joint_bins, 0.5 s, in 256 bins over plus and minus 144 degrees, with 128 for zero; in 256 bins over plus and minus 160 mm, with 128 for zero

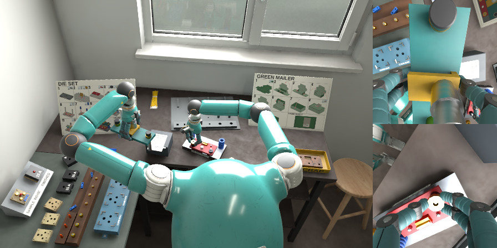R joints 112 29 -81 78 91 -82 44, 520 40 814, -1 1 -100, 87 49 0, 17, tips 0 -18 145, 12 16 146, -12 16 147. L joints 105 94 -61 110 -73 98 11, 454 334 989, 0 -1 -100, 84 -54 1, 65, tips 0 41 145, 12 -41 146, -12 -41 146. Torso joints 395. Base. Camera -543 214 1979, 71 -9 -69, -12 -99 1

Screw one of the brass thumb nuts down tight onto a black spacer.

128 128 128 128 128 128 179 3 128 128 128 128 128 128 128 128 128 128 128 128 128 128 128 128 101 128 128 128 128 128 128 128 128 128 128 128 128 128
